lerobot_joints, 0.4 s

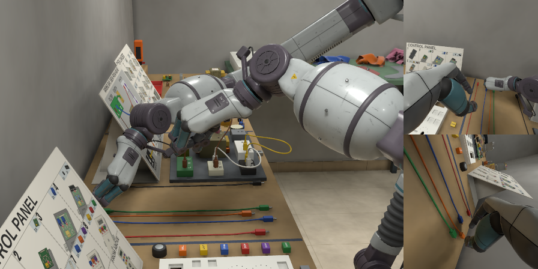R joints 61 12 -63 62 61 -31 -73, 873 121 46, 71 3 -71, -4 100 1, 12, tips 21 36 153, 23 81 155, 9 54 93. L joints 37 54 -37 124 27 -71 93, 643 210 218, 27 -45 -85, -87 -50 -1, 11, tips 21 -36 154, 24 -81 155, 9 -54 93. Torso joints 560. Base. Camera 658 1147 582, -4 -94 -34, -100 5 0
{"right_j1.pos": 60.7, "right_j2.pos": 11.7, "right_j3.pos": -62.9, "right_j4.pos": 61.7, "right_j5.pos": 60.9, "right_j6.pos": -30.9, "right_j7.pos": -72.7, "right_grip.pos": 10, "right_thumb_x.pos": 20.9, "right_thumb_y.pos": 35.6, "right_thumb_z.pos": 152.6, "right_index_x.pos": 22.9, "right_index_y.pos": 81.3, "right_index_z.pos": 154.8, "right_middle_x.pos": 8.6, "right_middle_y.pos": 54.3, "right_middle_z.pos": 92.6, "left_j1.pos": 37.2, "left_j2.pos": 53.6, "left_j3.pos": -37.4, "left_j4.pos": 124.5, "left_j5.pos": 27.3, "left_j6.pos": -71.0, "left_j7.pos": 92.8, "left_grip.pos": 9, "left_thumb_x.pos": 21.4, "left_thumb_y.pos": -35.9, "left_thumb_z.pos": 153.7, "left_index_x.pos": 23.5, "left_index_y.pos": -81.0, "left_index_z.pos": 154.9, "left_middle_x.pos": 8.8, "left_middle_y.pos": -54.1, "left_middle_z.pos": 92.9, "t1.pos": 559.9, "forward.pos": 0.0, "left.pos": 0.0, "turn_left.pos": 0.0}

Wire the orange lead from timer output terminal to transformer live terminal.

{"right_j1.pos": 61.7, "right_j2.pos": 10.1, "right_j3.pos": -63.5, "right_j4.pos": 54.3, "right_j5.pos": 76.5, "right_j6.pos": -29.6, "right_j7.pos": -90.5, "right_grip.pos": 10, "right_thumb_x.pos": 20.8, "right_thumb_y.pos": 35.7, "right_thumb_z.pos": 152.6, "right_index_x.pos": 23.5, "right_index_y.pos": 81.4, "right_index_z.pos": 154.8, "right_middle_x.pos": 8.6, "right_middle_y.pos": 54.5, "right_middle_z.pos": 91.8, "left_j1.pos": 37.1, "left_j2.pos": 53.6, "left_j3.pos": -37.4, "left_j4.pos": 124.5, "left_j5.pos": 27.3, "left_j6.pos": -71.0, "left_j7.pos": 92.8, "left_grip.pos": 10, "left_thumb_x.pos": 21.2, "left_thumb_y.pos": -35.0, "left_thumb_z.pos": 153.7, "left_index_x.pos": 23.2, "left_index_y.pos": -80.9, "left_index_z.pos": 155.1, "left_middle_x.pos": 8.5, "left_middle_y.pos": -54.2, "left_middle_z.pos": 92.4, "t1.pos": 560.1, "forward.pos": 0.1, "left.pos": 0.0, "turn_left.pos": 0.0}
